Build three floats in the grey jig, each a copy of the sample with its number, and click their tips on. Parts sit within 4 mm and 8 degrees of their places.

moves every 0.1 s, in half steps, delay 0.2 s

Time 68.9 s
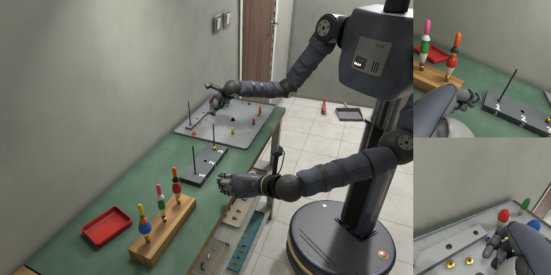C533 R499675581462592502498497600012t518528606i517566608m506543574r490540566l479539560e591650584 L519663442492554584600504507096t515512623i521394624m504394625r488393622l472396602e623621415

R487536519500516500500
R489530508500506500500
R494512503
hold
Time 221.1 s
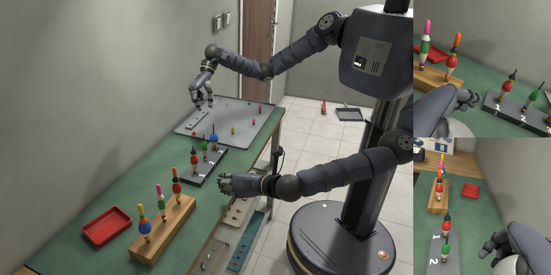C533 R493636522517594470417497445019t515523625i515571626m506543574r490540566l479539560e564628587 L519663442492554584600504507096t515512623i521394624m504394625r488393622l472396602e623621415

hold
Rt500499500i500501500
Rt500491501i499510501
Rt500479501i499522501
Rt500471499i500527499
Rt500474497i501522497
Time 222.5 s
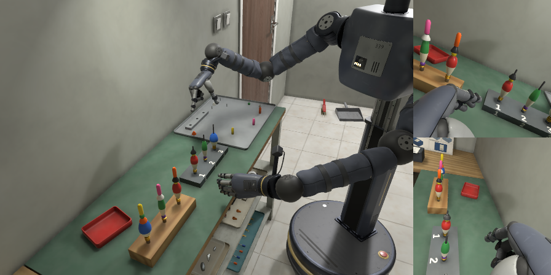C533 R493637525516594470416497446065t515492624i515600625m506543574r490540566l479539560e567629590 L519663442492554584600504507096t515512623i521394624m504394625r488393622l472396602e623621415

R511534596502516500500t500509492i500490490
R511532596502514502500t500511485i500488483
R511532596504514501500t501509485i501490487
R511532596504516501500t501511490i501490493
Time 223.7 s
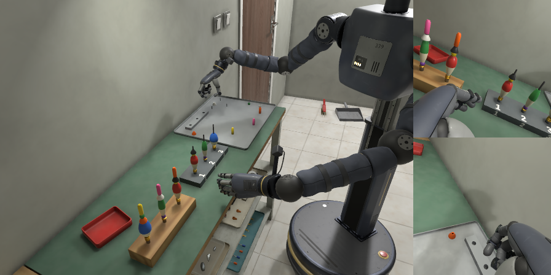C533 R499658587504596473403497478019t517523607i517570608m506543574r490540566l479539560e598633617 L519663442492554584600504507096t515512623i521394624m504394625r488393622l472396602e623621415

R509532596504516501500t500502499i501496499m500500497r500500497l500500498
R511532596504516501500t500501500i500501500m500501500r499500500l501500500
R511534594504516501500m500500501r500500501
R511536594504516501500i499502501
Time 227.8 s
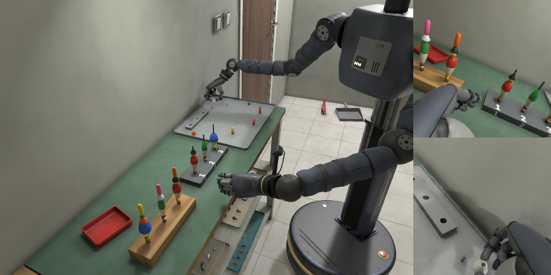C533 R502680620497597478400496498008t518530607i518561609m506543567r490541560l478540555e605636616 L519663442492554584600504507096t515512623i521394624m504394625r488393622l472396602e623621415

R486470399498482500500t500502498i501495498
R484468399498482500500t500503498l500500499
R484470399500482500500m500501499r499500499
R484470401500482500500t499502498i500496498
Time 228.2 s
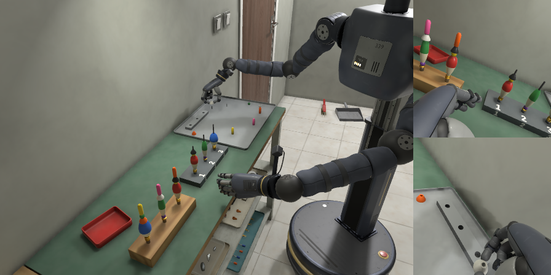C533 R499673598500597477401496485008t518530607i518561609m506543567r490542560l478540555e600637613 L519663442492554584600504507096t515512623i521394624m504394625r488393622l472396602e623621415

R486470401498482500500
R484470401498482500500i501496498m500500501r500500501l501500501
R484470399500482500500t500501499
R484468399500482500500
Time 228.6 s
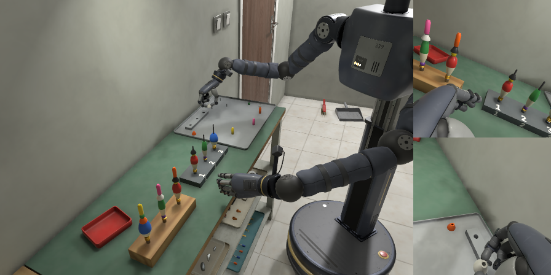C533 R495667575503597478404496471008t518530606i518562609m506544567r490541559l478540554e591637608 L519663442492554584600504507096t515512623i521394624m504394625r488393622l472396602e623621415

R484470399498482500500
R484470399498482500500
R484470399500484500500
R486470399500484500500
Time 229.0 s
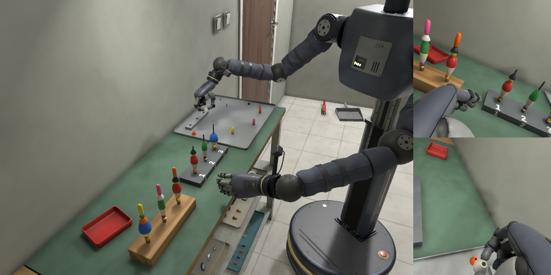C533 R492660553506597478409497458008t518530607i518562609m506544568r490542560l479540555e580636599 L519663442492554584600504507096t515512623i521394624m504394625r488393622l472396602e623621415

R486468401498482500500
R484468401498482500500
R484470399500482500500
R486470399500482500500
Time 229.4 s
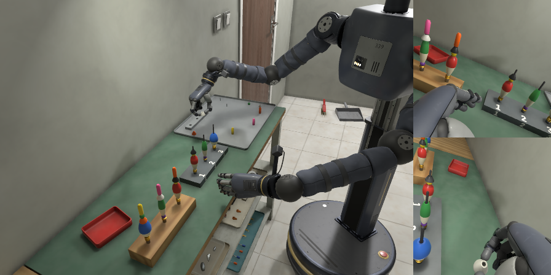C533 R488653531509597479416497446008t518530607i518562609m506544568r490542560l479540555e569633586 L519663442492554584600504507096t515512623i521394624m504394625r488393622l472396602e623621415

R486472401500484502500
R495484407500486502500
R505496418498490500500
R512508441498494500500
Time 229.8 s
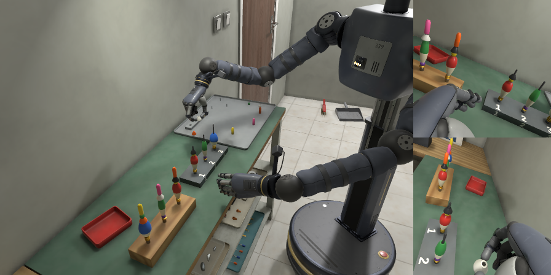C533 R485647508512597481424497435008t518530607i518562609m506544568r490542560l479540555e560628571 L519663442492554584600504507096t515512623i521394624m504394625r488393622l472396602e623621415

R516514463
R511512484
hold
hold
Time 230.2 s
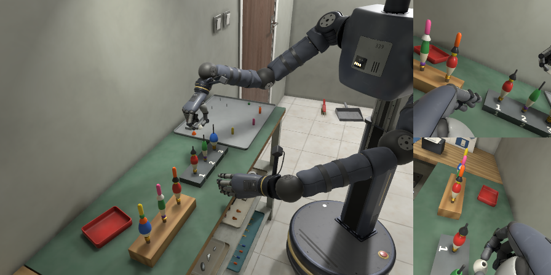C533 R488649496513597481426497432008t518530607i518562609m506544568r490542560l479540555e560629565 L519663442492554584600504507096t515512623i521394624m504394625r488393622l472396602e623621415

R500500500
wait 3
R502500500
hold
hold
R500500500
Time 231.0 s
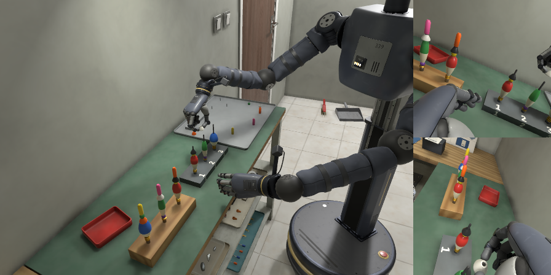C533 R488650496513597481426496432008t518530607i518562609m506544568r490542560l479540555e561629565 L519663442492554584600504507096t515512623i521394624m504394625r488393622l472396602e623621415

hold
R502502498
R505504493
R508506490
R510506488
R508508490
R505508495
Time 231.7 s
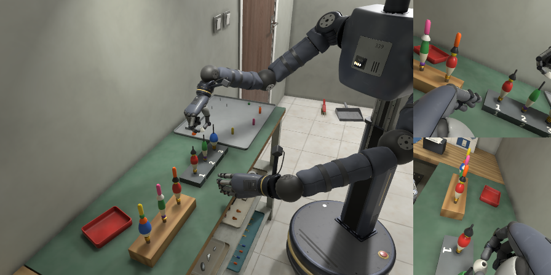C533 R489651495513597481426496432008t518530607i518562609m506544568r490542560l479540555e561630565 L519663442492554584600504507096t515512623i521394624m504394625r488393622l472396602e623621415

R502510500
R500512500
R500514500
R500514500
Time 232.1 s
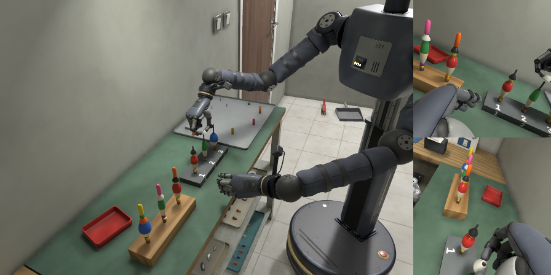C533 R490653494513597481426496432008t518530607i518562609m506544568r490542560l479540555e562631564 L519663442492554584600504507096t515512623i521394624m504394625r488393622l472396602e623621415

R500518500
R502524500
R502528502
R500524500
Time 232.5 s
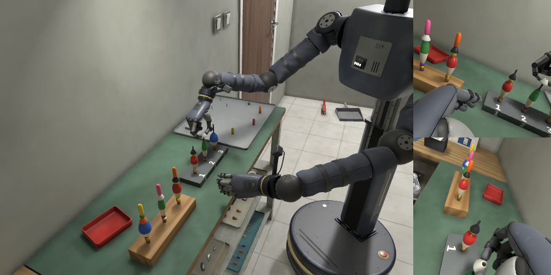C533 R490657494513597481426496432008t518530607i518562609m506544568r490542560l479540555e563632564 L519663442492554584600504507096t515512623i521394624m504394625r488393622l472396602e623621415

R500516500
hold
hold
hold
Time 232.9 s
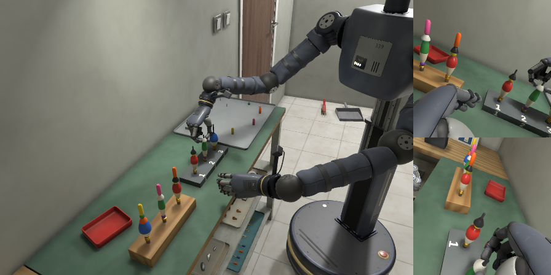C533 R490661494513597481426497432008t518530607i518562609m506544568r490542560l479540555e564633564 L519663442492554584600504507096t515512623i521394624m504394625r488393622l472396602e623621415

Ri500498499
Rt499500500i500499500
Rt500498500i500502500
Rt500496501i500503500
Rt500495500i500505500
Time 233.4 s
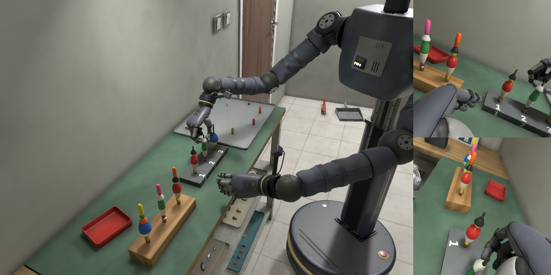C533 R490661494513597481426496432008t518530607i518562609m506544568r490542560l479540555e564633564 L519663442492554584600504507096t515512623i521394624m504394625r488393622l472396602e623621415

Ri499507499m500499503r500500502l500500502
Ri499505499m500499505l500498503
Rm500500505r500500502
R498488502r500500502l501499502
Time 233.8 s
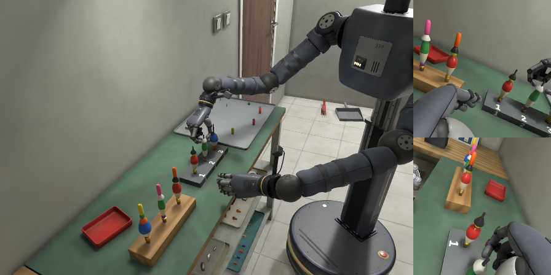C533 R490661494513597481426496432016t518525607i517568608m506543569r490542561l479540556e564633564 L519663442492554584600504507096t515512623i521394624m504394625r488393622l472396602e623621415

R497470505m500500502r500500502l501500502
R496452511500504500500t499500500r500500502
R495440515500514500500
R492450526500524500500r500499501
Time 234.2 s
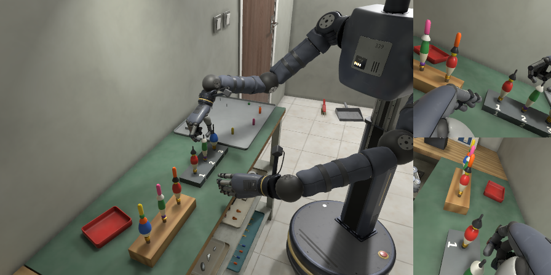C533 R490657494513597481426496433017t517524607i517570608m506543574r490541564l479539559e563632565 L519663442492554584600504507096t515512623i521394624m504394625r488393622l472396602e623621415

R493478540500532500500r500499501
R495502552500534500500
R494512558500536500500e525524524
R493518560500536500500r500500501
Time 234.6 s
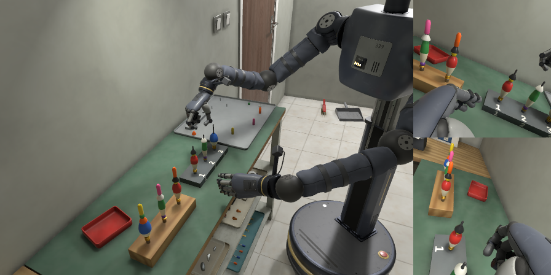C533 R488649501508597479414496449017t517524607i517570608m506543574r490541565l479539559e565633570 L519663442492554584600504507096t515512623i521394624m504394625r488393622l472396602e623621415

R492522558500536500500
R492522558502536500500
R492522558502536500500
R492522558500538500500
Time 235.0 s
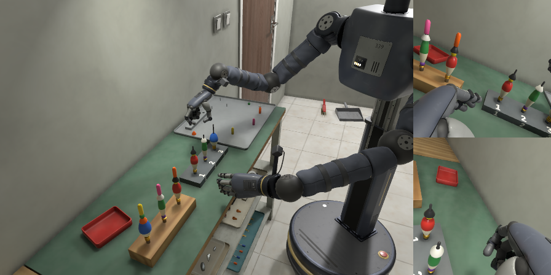C533 R486653515502597477403496475017t517524607i517570608m506543574r490540566l479539559e570638575 L519663442492554584600504507096t515512623i521394624m504394625r488393622l472396602e623621415

R492522558500538500500
R492522558500536500500
R494522558502536500500
R494524558502536500500
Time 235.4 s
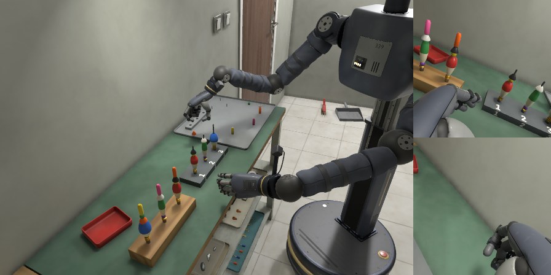C533 R484658528496597477400496503017t517524607i517570608m506543574r490540566l479539559e575642578 L519663442492554584600504507096t515512623i521394624m504394625r488393622l472396602e623621415

R492524556500536500500
R492524558500536500500
R492526558502536500500
R492526556502538500500
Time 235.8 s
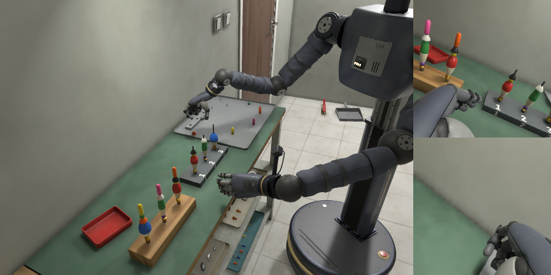C533 R482663541490597479405496531017t517524607i517570608m506543574r490540566l479539559e579644579 L519663442492554584600504507096t515512623i521394624m504394625r488393622l472396602e623621415

R493528554500538500500
R494538544500534500500
R493554528502530500500
R492558512502522500500
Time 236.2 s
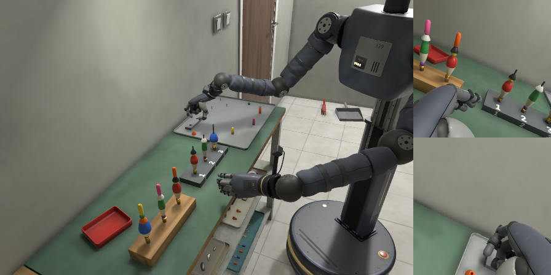C533 R480669554484597483418497557017t517524607i517570608m506543574r490540566l479539559e581646577 L519663442492554584600504507096t515512623i521394624m504394625r488393622l472396602e623621415

R494550499500510500500
R495534497
R498516498
R500502500
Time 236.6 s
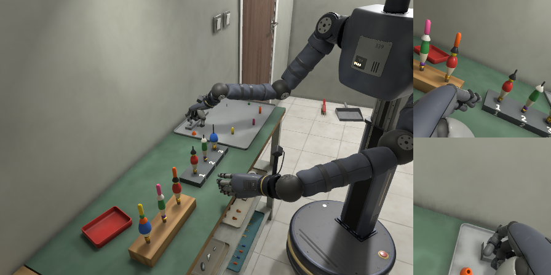C533 R479681556483597485426497567017t517524607i517570608m506543574r490540566l479539559e581647574 L519663442492554584600504507096t515512623i521394624m504394625r488393622l472396602e623621415

hold
hold
R498512498
R495524497
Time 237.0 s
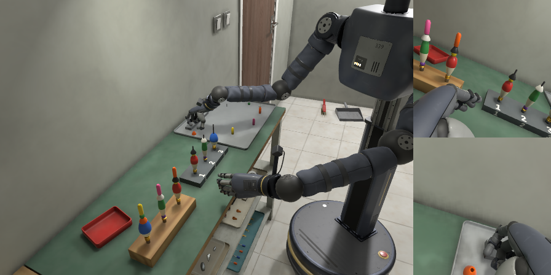C533 R478682556483597485426497567017t517524607i517570608m506543574r490540566l479539559e581647573 L519663442492554584600504507096t515512623i521394624m504394625r488393622l472396602e623621415

R495530497
R495530497e498498498
R495524497e496498499
R498516498e498500498
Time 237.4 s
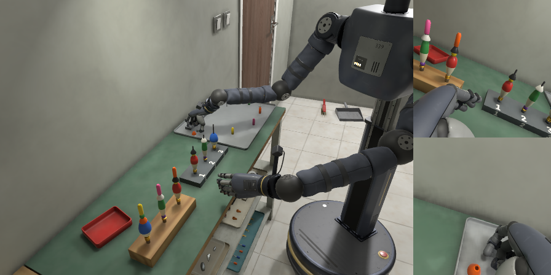C533 R477688555483597485426497567017t517524607i517570608m506543574r490540566l479539559e581647572 L519663442492554584600504507096t515512623i521394624m504394625r488393622l472396602e623621415

R500510500
hold
R500502500500502500500
R500502500
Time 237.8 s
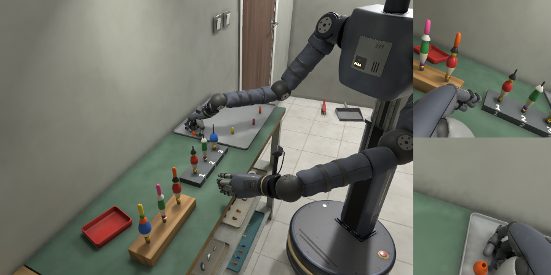C533 R477690555483597485426497567017t517524606i517570608m506543574r490540566l479539559e581646572 L519663442492554584600504507096t515512623i521394624m504394625r488393622l472396602e623621415

hold
Rt501504500i501496500
Rt501505500i501495500
Ri501495500
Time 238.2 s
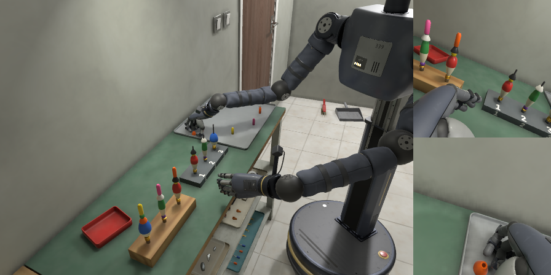C533 R477690555482597485426497567016t517525606i517569608m506543574r490540566l479539559e581647572 L519663442492554584600504507096t515512623i521394624m504394625r488393622l472396602e623621415

Ri500495500
Ri500495500
Rt500502500i500495500
Rt500503500i501495500
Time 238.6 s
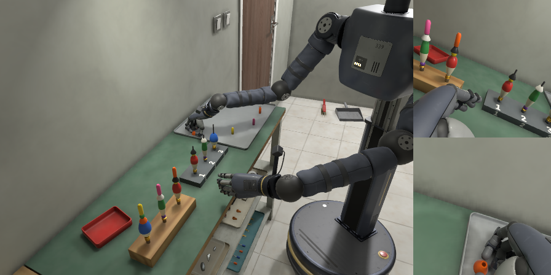C533 R477690555482597485426497567009t517529606i518562608m506543574r490540566l479539559e581647572 L519663442492554584600504507096t515512623i521394624m504394625r488393622l472396602e623621415

Rt500500499i500499499
Rt500503498i501496497m500500498r500500498l500501499
Rm500500497r500500497l500500497
Rt500504499i501495498m500500497r500500497
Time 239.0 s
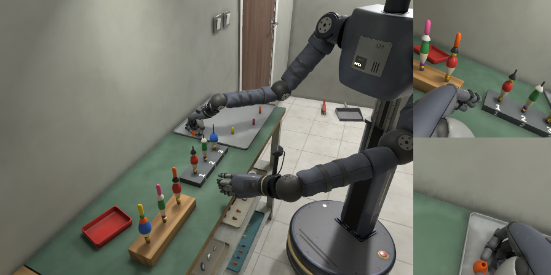C533 R477690555482597485426497567008t518529606i518561608m506543574r490540566l479539559e581647572 L519663442492554584600504507096t515512623i521394624m504394625r488393622l472396602e623621415

R500494500m500500497r500500497l501500497
R500484500m500500497r500500497
R498472500m500500497r500500497l501501498
R502464498500498500500t500502498m500500497r500500497l500501498
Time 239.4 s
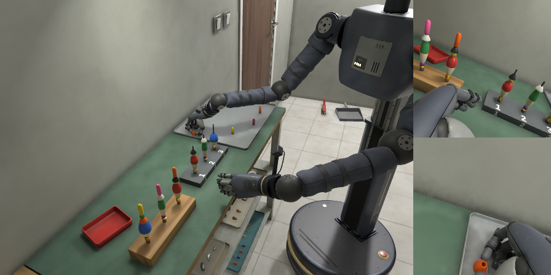C533 R477689555483597485426497567008t518530607i518562608m506543569r490540562l479539555e581647572 L519663442492554584600504507096t515512623i521394624m504394625r488393622l472396602e623621415

R510452486500486500500t500501498i500496498r500501498
R519446472500474500500m500501499
R526444463500468500500m500500501r500501500l500500501
R527448459500464500500m500500501r500500501
